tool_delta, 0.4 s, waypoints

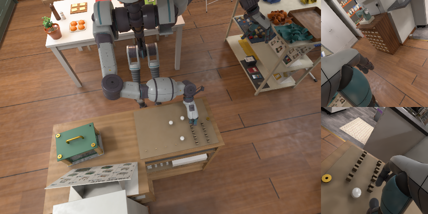R 166 1134 590, -2 99 10, 16 11 -98, 19, tips 24 31 133, 25 86 135, 9 54 93. L 573 800 979, 1 100 1, -96 1 27, 119, tips 22 14 152, 30 -130 154, 6 -130 154. Base. Camera 1210, -3 86 52, 100 4 0

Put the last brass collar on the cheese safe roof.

R628501536501499487501t500500500i499499500m500500500 L500500500500500500500 B500500500
